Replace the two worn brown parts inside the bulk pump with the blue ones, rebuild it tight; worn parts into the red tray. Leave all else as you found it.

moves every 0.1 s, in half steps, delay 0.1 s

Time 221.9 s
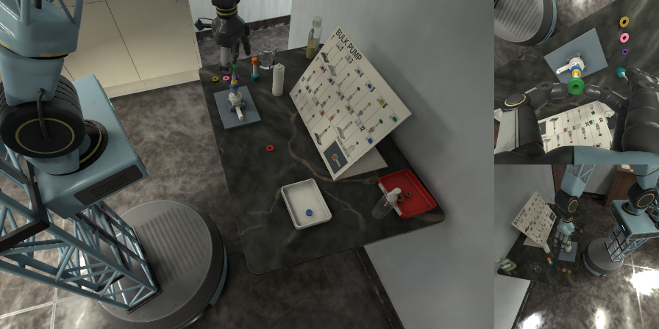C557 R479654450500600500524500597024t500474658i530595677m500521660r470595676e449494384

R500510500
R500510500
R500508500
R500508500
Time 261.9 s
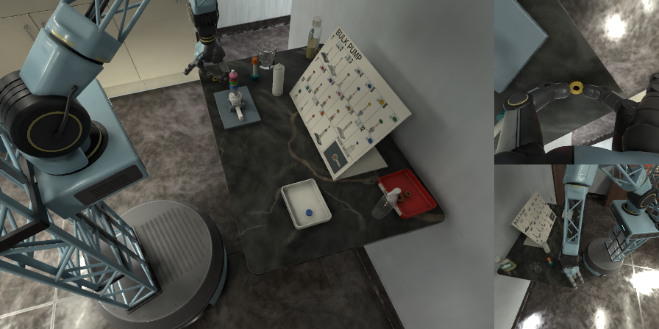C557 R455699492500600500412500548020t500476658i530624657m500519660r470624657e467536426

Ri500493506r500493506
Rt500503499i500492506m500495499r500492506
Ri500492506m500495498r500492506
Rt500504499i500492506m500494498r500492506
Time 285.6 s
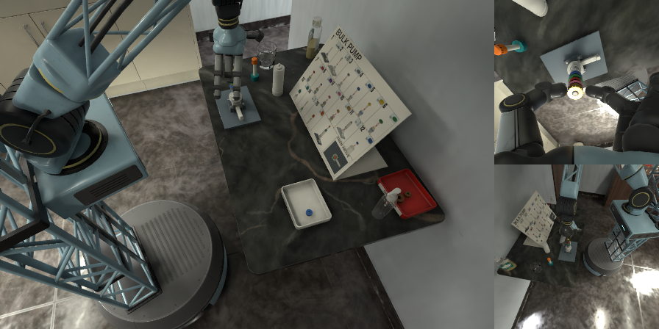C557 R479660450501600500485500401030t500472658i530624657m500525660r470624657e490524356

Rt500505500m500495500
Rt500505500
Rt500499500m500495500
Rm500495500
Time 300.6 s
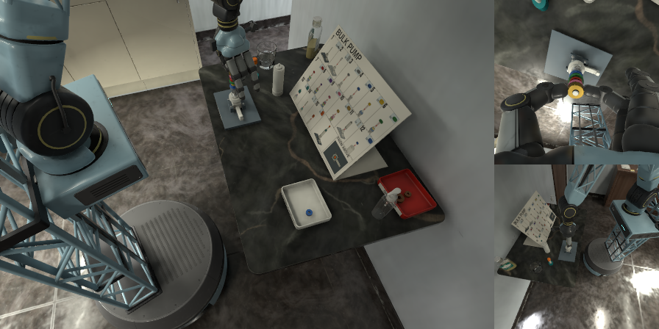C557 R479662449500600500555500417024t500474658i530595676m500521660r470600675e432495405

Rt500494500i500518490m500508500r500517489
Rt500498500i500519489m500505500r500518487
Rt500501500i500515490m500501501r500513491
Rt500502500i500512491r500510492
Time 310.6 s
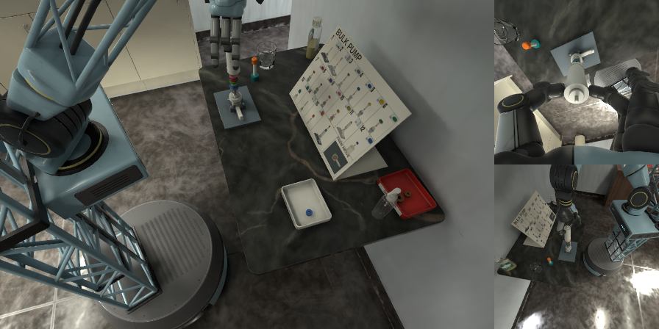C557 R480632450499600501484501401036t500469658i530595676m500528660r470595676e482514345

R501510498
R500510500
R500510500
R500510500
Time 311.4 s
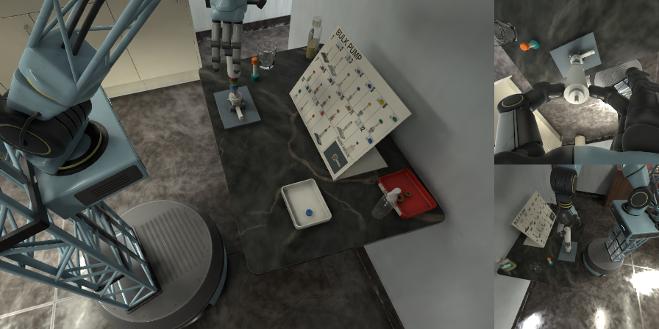C557 R481634450499600501484501401036t500469657i530595676m500528660r470595676e483515345

hold
hold
hold
hold
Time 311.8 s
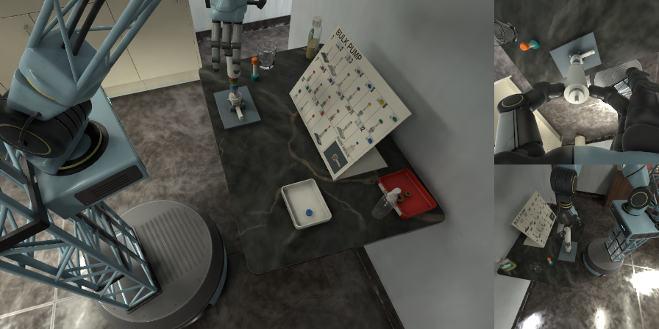C557 R481635450499600501484501401036t500469658i530595676m500528660r470595676e483515345

hold
hold
hold
R499498502500504500500
R499500502499518502500
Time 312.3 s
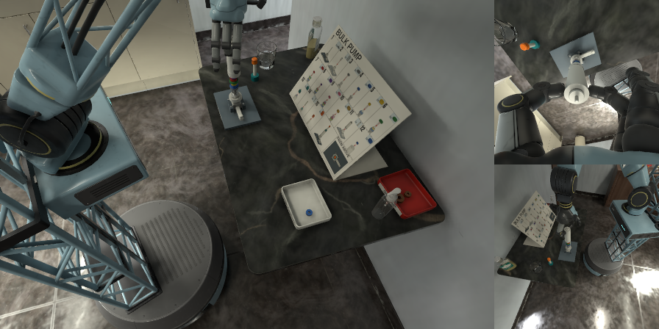C557 R480634450499600501483501401036t500469658i530595676m500528660r470595676e483515346

R500500500499532502500
R500500500500540500500
R498498499500542500500
R498500499500542500500
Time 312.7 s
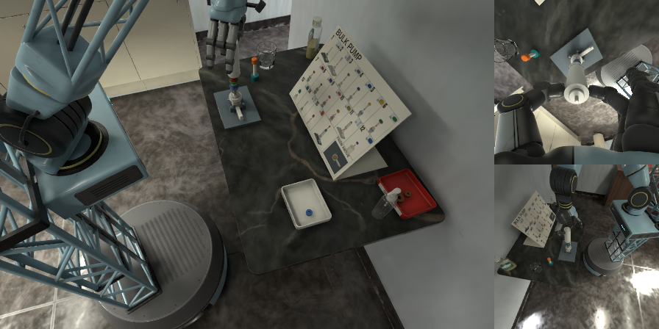C557 R480635450498600501456500410036t500469658i530595676m500528660r470595676e479511348

R503500500500542500500
R500500500500540500500
R500500500498534499500
R500504500500520500500
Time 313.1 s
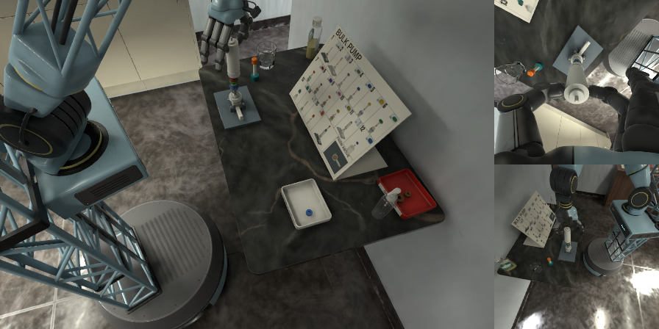C557 R480635450499600501431500427036t500469658i530595676m500528660r470595676e474507351

R500506500500506500500
R501508498
R500510500
R500512500
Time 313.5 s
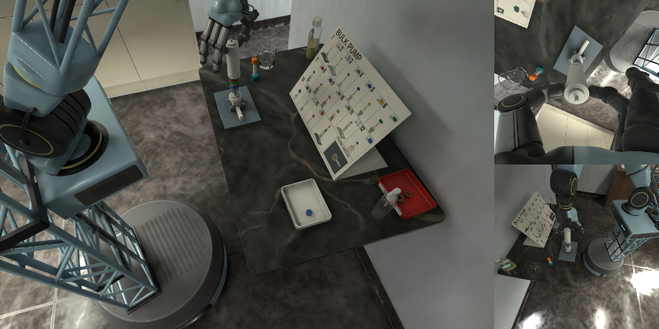C557 R480637450499600501429500429036t500469658i530595676m500528660r470595676e475507352

R500510500
R500510500
R500510500
R500512500
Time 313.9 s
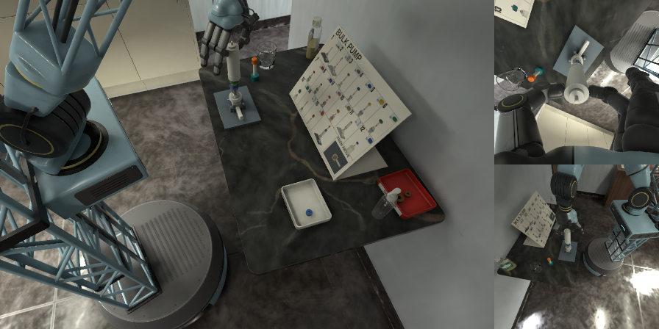C557 R480639450499600501430500429036t500469658i530595676m500528660r470595676e476508352

R498512499
R498510499
R500500500
R501498498
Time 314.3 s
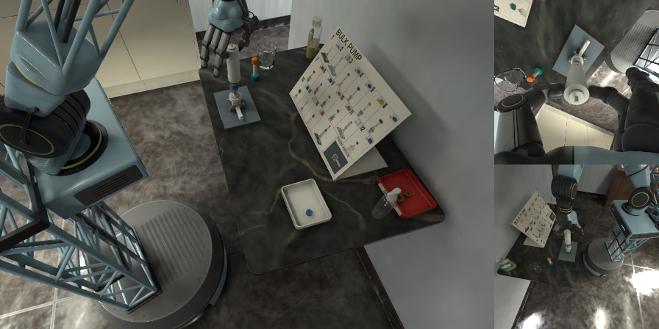C557 R480640450499600501430500429036t500469657i530595676m500528659r470595676e476508353

hold
hold
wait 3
R500500500500498500500
R500498500500494500500
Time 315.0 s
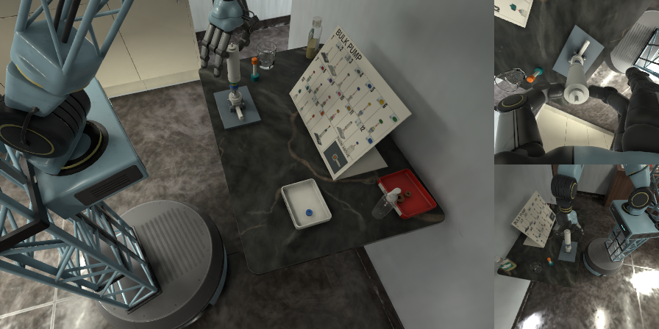C557 R480640450499600501430500429036t500469657i530595676m500528659r470595676e476508353

R500498500498478499500
R500498500500454500500
R500498500500438500500
R501500498500430500500
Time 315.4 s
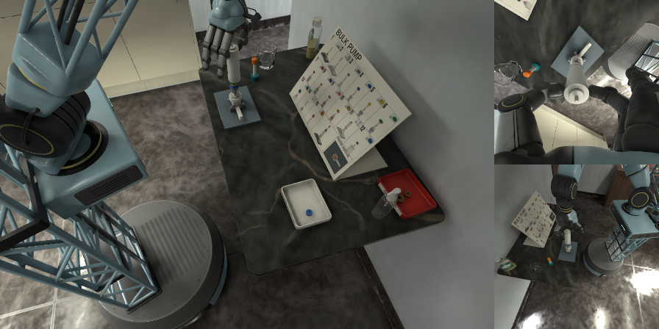C557 R480640450499600500449500414036t500469658i530595676m500528660r470595676e480512351

R500502500502444501500
R500504500502468501500
R498502499500498500500
R499502502498526499500
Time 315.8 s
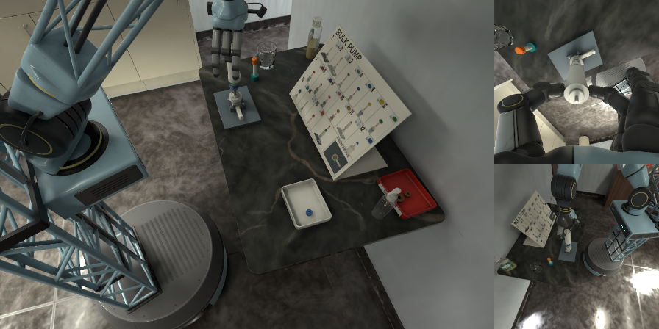C557 R481640450499600500481500402036t500469657i530595676m500528660r470595676e484516348

R499502502500540500500
R500500500500542500500
R501498498500542500500
R500500500500542500500e484484510
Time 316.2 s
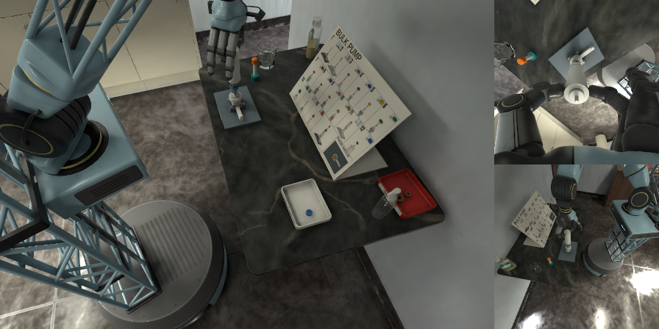C557 R480641450499600500454500411036t500469658i530595676m500528660r470595676e479511351

R500500500498540499500
R500500500498536499500
R499500502500526500500
R500504500
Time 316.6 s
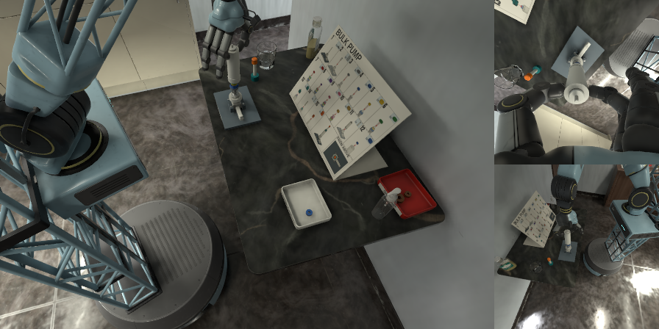C557 R480641450499600500431499428036t500469658i530595676m500528660r470595676e476508354

R501508498
R500510500
R500510500
R500510500
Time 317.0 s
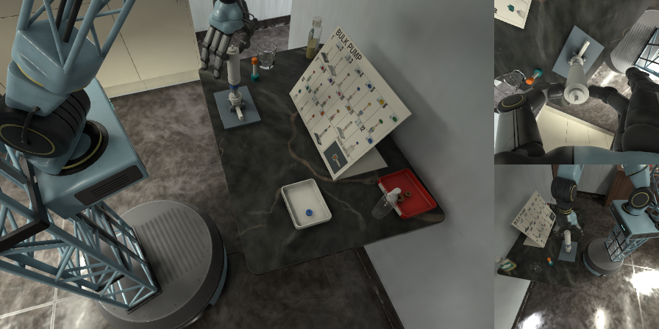C557 R480643450499600500429499430036t500469658i530595676m500528660r470595676e477509354

R500510500
R500510500
R500510500
R500510500
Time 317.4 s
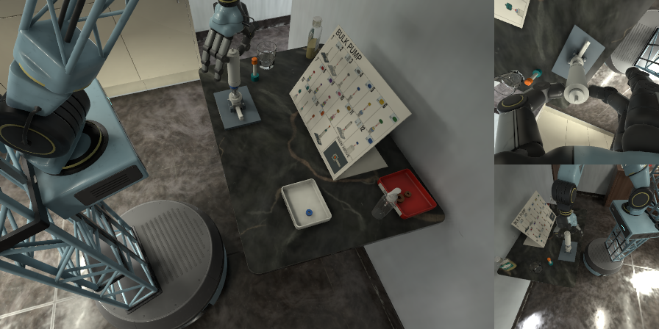C557 R480645450499600500429499430036t500469658i530595676m500528660r470595676e478510355

R500510500
R501510498
R500510500
R500512500
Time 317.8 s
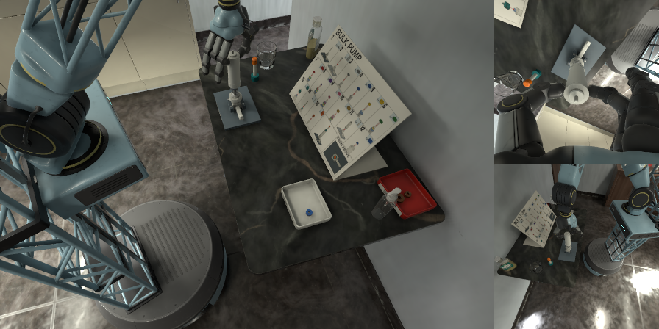C557 R480647450499600500429499430036t500469657i530595676m500528659r470595676e478511356

R500498500t500506498i500499500m500493499
hold
hold
hold
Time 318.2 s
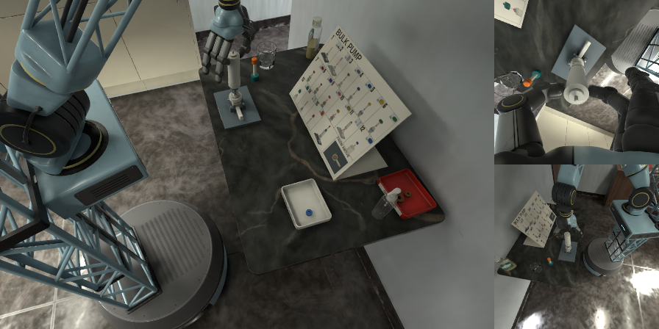C557 R480647450499600500429499430036t500469657i530594677m500528659r470595676e478510356

hold
hold
hold
R498498499501496498500
R498498499501484498500
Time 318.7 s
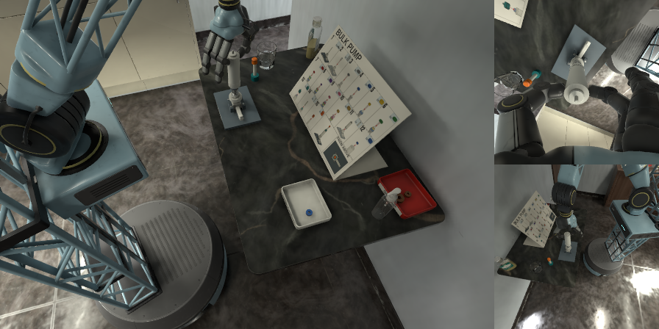C557 R480647450499600500430499429036t500469657i530594676m500528660r470595676e478510356

R500498500501460498500
R503500500500440500500
R501500498502430501500
R500500500502438501500
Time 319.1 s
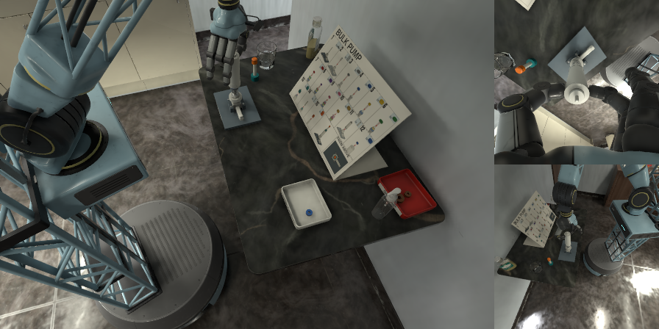C557 R480646450499600501464500407036t500470657i530594676m500529660r470595676e483515352

R500502500500460500500
R499504502500488500500
R499504502501518498500
R500504500500538500500
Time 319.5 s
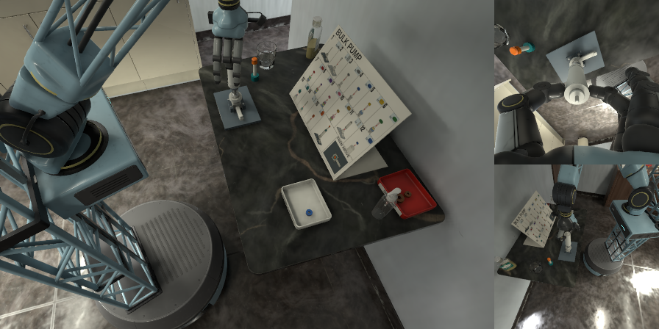C557 R480647450499600501476501403036t500470657i530594676m500529660r470595676e485517351

R498502499500544500500
R500502500500542500500e485484511
R500502500500542500500
R502502501500542500500
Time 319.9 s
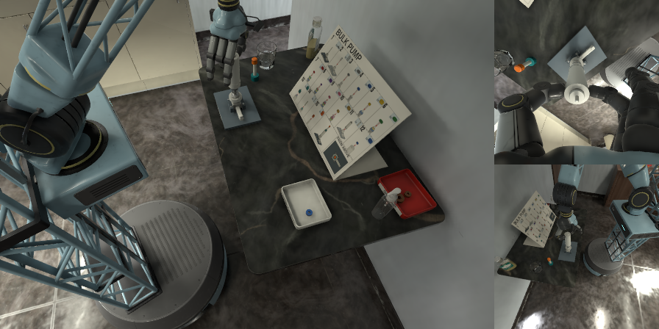C557 R480647450499600501446500416036t500470657i530594676m500529660r470595676e481513354

R500500500500540500500
R500500500500532497500
R500504500501516498500
R500508500500504500500
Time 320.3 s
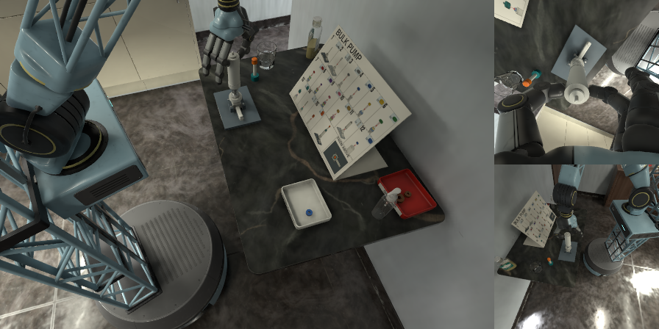C557 R480648450499600501429500430036t500470658i530594676m500529660r470595676e478510357

R501510498
R500510500
R500510500
R502510501
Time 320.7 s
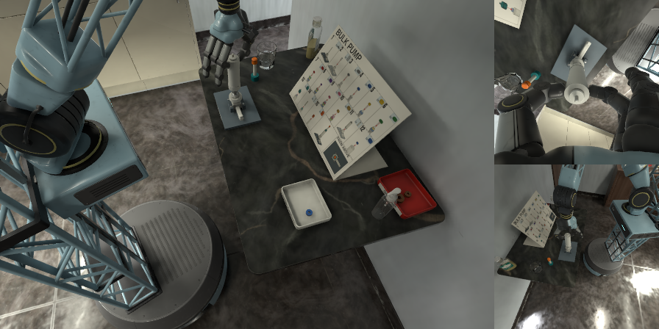C557 R480650450499600500429500430036t500470658i530594676m500529660r470595676e479511358

R502512501
R500512500
R501510498
R500510500
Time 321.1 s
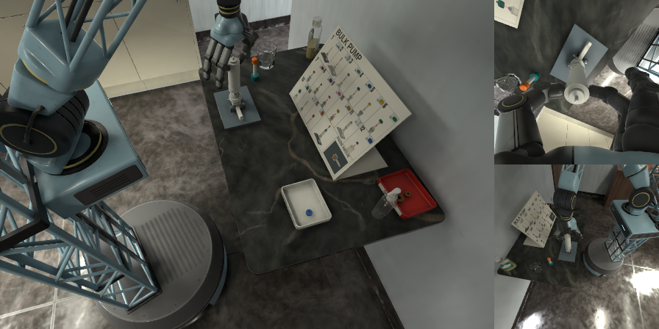C557 R480653450499600500429499430036t500470658i530594676m500529660r470595676e480512359

R500510500
R500510500
R500510500
R500512500
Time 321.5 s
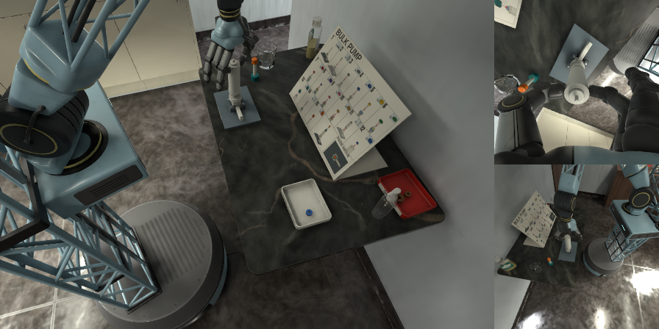C557 R480655450499600500429500430036t500470658i530594676m500529660r470595676e481513360

R502512501
R502510501
R500510500
R500508500
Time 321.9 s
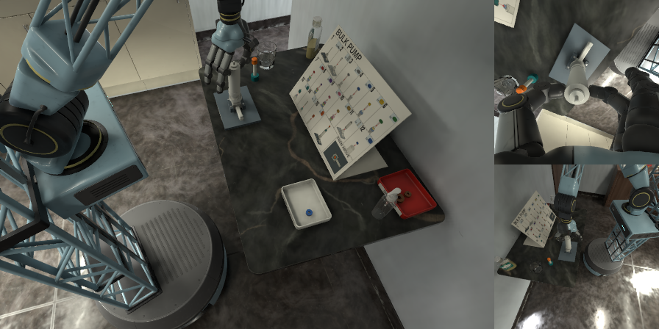C557 R480657450499600500429500430036t500470657i530594676m500529659r470595676e482514361

R500500500
hold
hold
hold
hold
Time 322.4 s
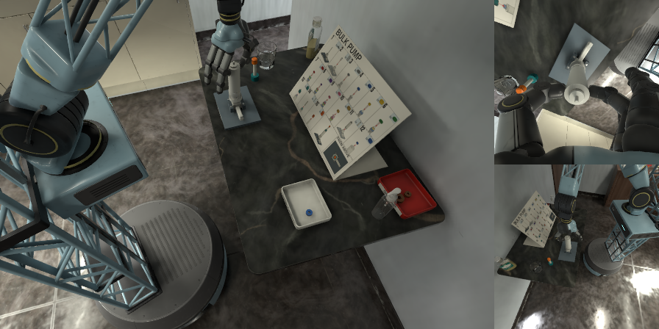C557 R480657450499600500429500430036t500470657i530594676m500529659r470595676e482514361

hold
R500502500501540498500
R500502500501580498500t500508497i500502499m500487496r500501500
R499500502498594499500t500509497i500501499m500484495
R500500500498594499500t500509496
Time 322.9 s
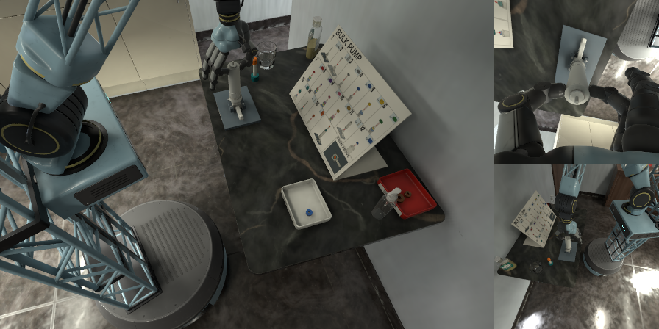C557 R480657450499600500405500470035t500471657i530595676m500529660r470596676e475509366

R502500501501594498500m500483494r500499500
R502500504501596498500t500507497m500483494
R505500504500596500500i500500501
R506500505498596499500e467482532
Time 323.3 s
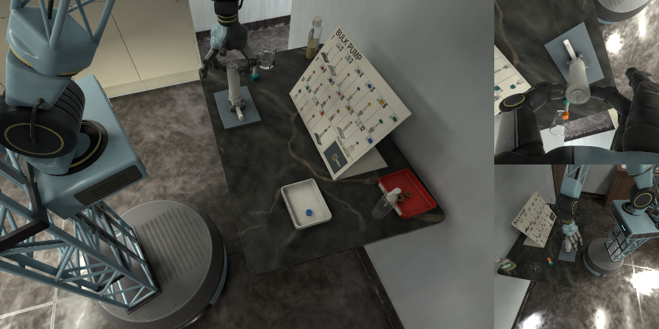C557 R479658449500600501408499540035t500472657i530595676m500530660r470594676e466502373

R505500507498598499500e468484533
R506500505500600500500e464484535
R506500505500600500500
R506502505500600500500
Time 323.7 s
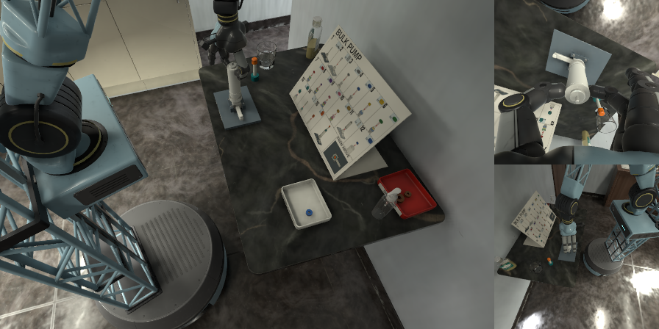C557 R479658450500600501460500592035t500471657i530595677m500529660r470595676e458498380

R506502505500602500500
R507502504500602500500
R509502502500604500500
R507502501500604500500
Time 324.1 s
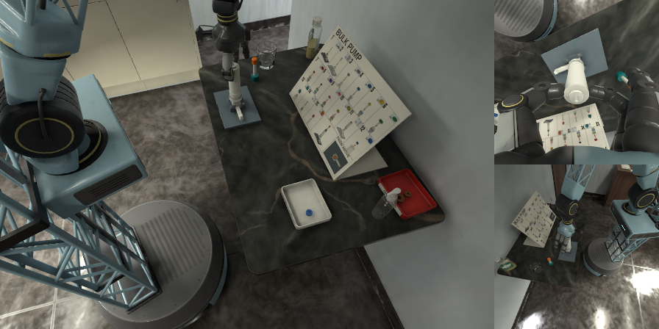C557 R479658450500600501536499593035t500470657i530595677m500528660r470595676e450496387

R508502499500604500500
R510502498500604500500
R510502498500604500500
R508502497500604500500
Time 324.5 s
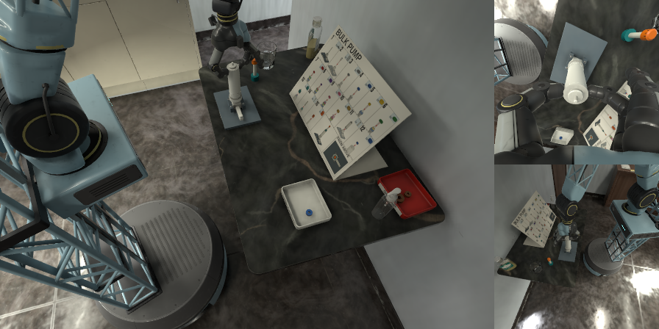C557 R479658450501600500591500541035t500468657i530595677m500526660r470595676e442494394

R510502495502604501500
R510502495502604501500e480502520
R507502495500604500500
R505502494500602500500
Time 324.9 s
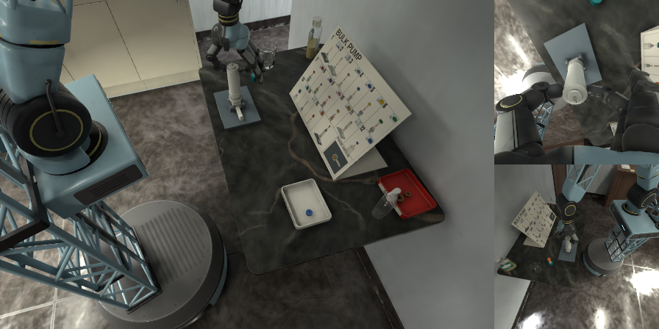C557 R480658450500600500593500464035t500468657i530595677m500525660r470595676e436494400

R505502494500602500500
R504502495502604501500
R504502495500604500500
R503502497500604500500
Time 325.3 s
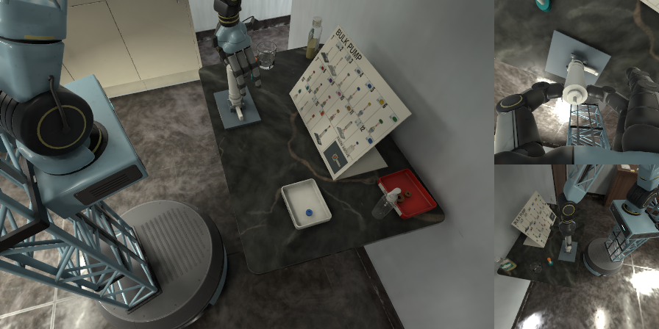C557 R480659449500600500541500409034t500468657i530595677m500525660r470595676e429494406

R503502497500604500500
R504502498499604502500
R503502500499604502500
R503502500500602500500m500488495
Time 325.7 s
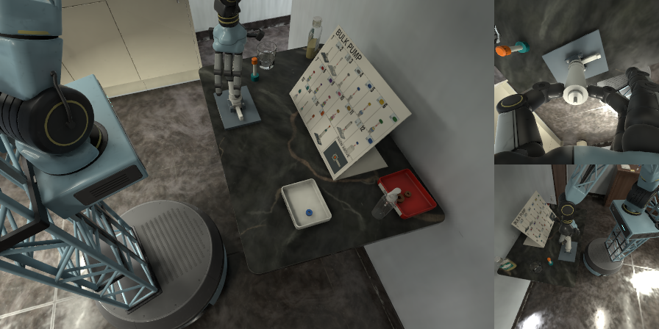C557 R480659449500600500455500411034t500470657i530595677m500527660r470595676e421496412

R503502500500572500500t500504499m500494498
R503502500500530500500t500499500m500498500
Rt500498500m500499500
R503502500t500497500
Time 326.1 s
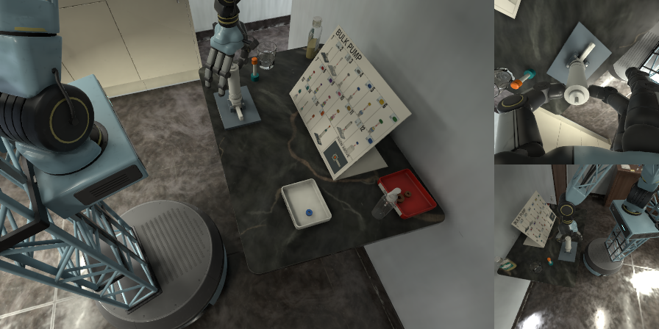C557 R480659448500600500436500423037t500469657i530595677m500529660r470595676e418497415

Rm500499500
Rt500497500i500502499m500501500r500502499
Rt500496500m500503499
Rt500497500
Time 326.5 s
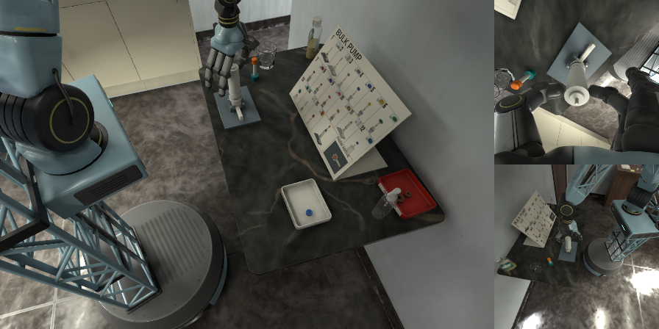C557 R480659448500600500436500423041t500466657i530596676m500531660r470596675e418497415

Rm500502499
Rm500501500
R500500500500470500500i500504498r500504498e517496486
R500500500500428500500t500500501i500516491r500514493
R503498497500404500500i500520488r500516491
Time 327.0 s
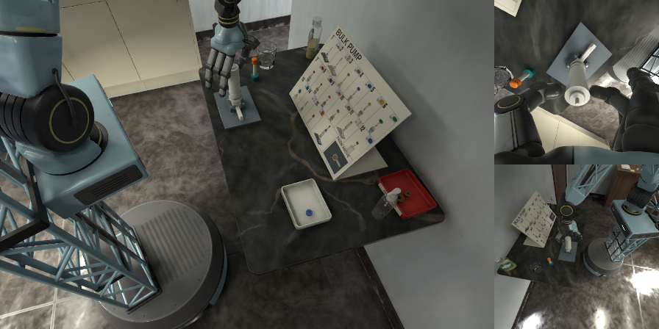C557 R480659449500600500458500409045t500464657i530602673m500532659r470601673e422496413

R501498498500398500500i500519487r500519488
R502498501500396500500i500511491r500514490
R503500500500396500500i500508493r500511492
R500500500500396500500i500506495r500507494
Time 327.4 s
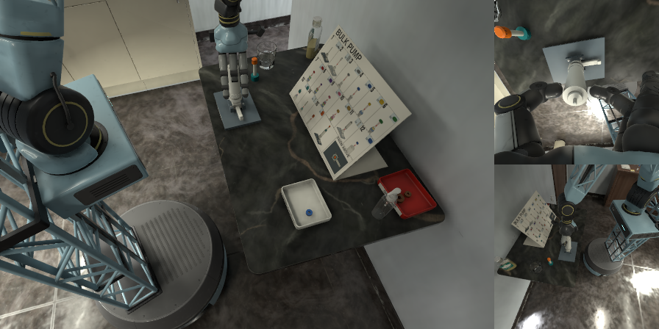C557 R480659449500600500526500404045t500464658i530619662m500532659r470619662e429495407

R500500500500396500500
R500500500502398501500t500501500
R500500500502398501500e540500466
R500498500500396500500
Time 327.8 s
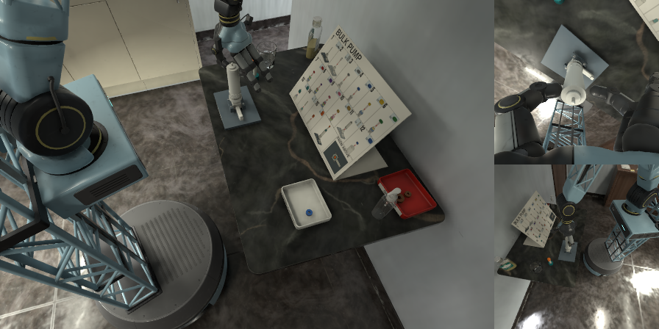C557 R480659450500600500588500452045t500464658i530624657m500532659r470624657e436494400

R501498498500396500500
R501500498500396500500
R501500498500398500500t500502499
R501500498500398503500
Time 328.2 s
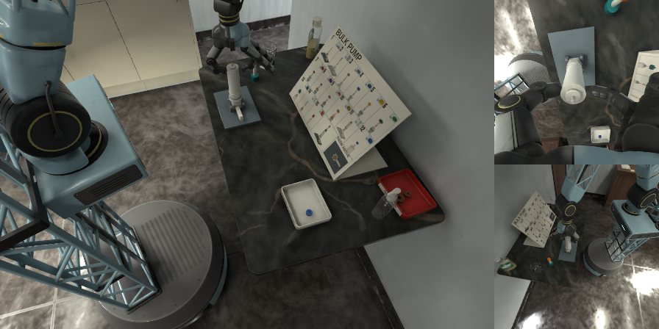C557 R480659450501600500595499530046t500463658i530624657m500532659r470624657e442495395

R500500500500396503500t500503499
R500500500500396500500
R500500500500396500500e539510467
R500500500499398502500
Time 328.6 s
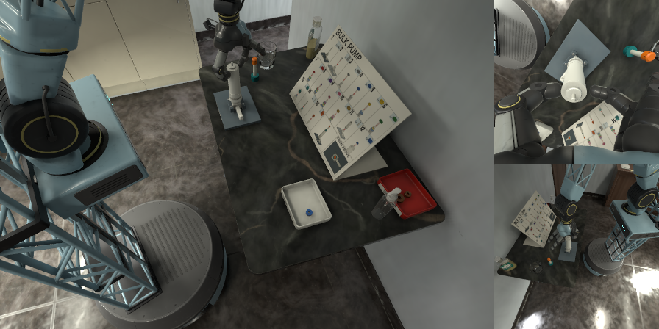C557 R480658450501600500545500589045t500465658i530624657m500532659r470624657e450496388

R501500498499400502500
R500500500502402501500
R498500499502402501500t500499500
R500500497499402502500
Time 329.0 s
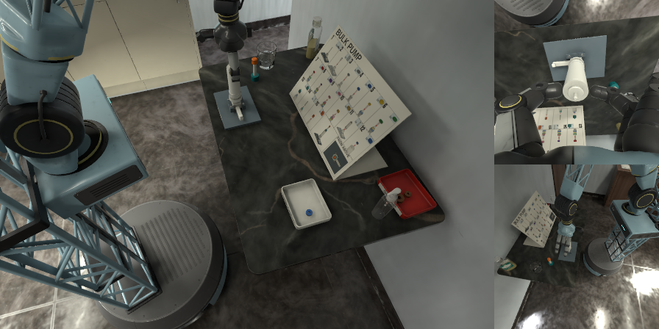C557 R480658450500600500470500595043t500466657i530624657m500532659r470624657e458499381

R500500497499402502500e544520467
R501500498500402500500
R501500498500404500500
R500500497500406500500
